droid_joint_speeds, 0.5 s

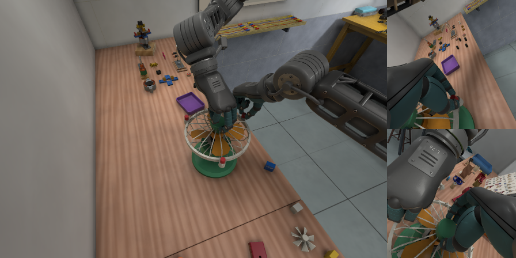R joints 30 27 -54 104 67 -73 -47, 392 7 198, -1 1 -100, -17 99 2, 38, tips 14 15 124, 24 68 126, 6 68 125, -10 43 56. L joints 16 33 -61 123 35 -62 -9, 291 -21 169, 0 0 -100, -25 97 0, 2, tips 15 -35 124, 16 -59 125, 7 -44 67, -10 -41 59. Torso joints 512. Base. Camera 568 296 560, -21 -61 -76, -94 34 -1

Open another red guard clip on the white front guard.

[-0.02, -0.01, -0.02, -0.06, -0.01, 0.05, -0.05, 0.76, 0.000, 0.000, 0.000, 0.000, 0.000, 0.000, 0.000, 0.000, 0.000, 0.000, 0.000, 0.000, -0.02, 0.00, -0.02, -0.07, -0.02, 0.07, -0.03, 1.00, 0.000, 0.002, 0.000, 0.000, 0.000, 0.000, 0.000, 0.000, 0.002, 0.000, 0.000, 0.002, 0.032, 0.000, 0.000, 0.000]
